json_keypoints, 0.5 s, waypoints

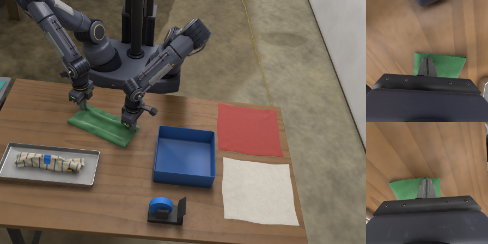R 358 -182 20, -3 1 -100, -92 39 3, 3. L 451 44 20, -2 1 -100, 92 -39 -3, 2. Base. Camera 1541 139 1248, -68 7 -73, -3 99 12
{"right": {"points": [361.0, -183.1, 139.5, 368.1, -186.3, 19.2, 347.2, -177.5, 19.8]}, "left": {"points": [453.9, 42.7, 139.5, 461.3, 39.3, 19.3, 440.7, 48.1, 19.9]}, "base": [0.0, 0.0, 0.000]}

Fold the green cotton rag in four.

{"right": {"points": [387.4, -195.9, 145.2, 369.4, -187.6, 26.2, 347.8, -178.5, 32.6]}, "left": {"points": [481.7, 30.7, 145.8, 463.8, 38.5, 26.7, 441.9, 47.9, 33.2]}}
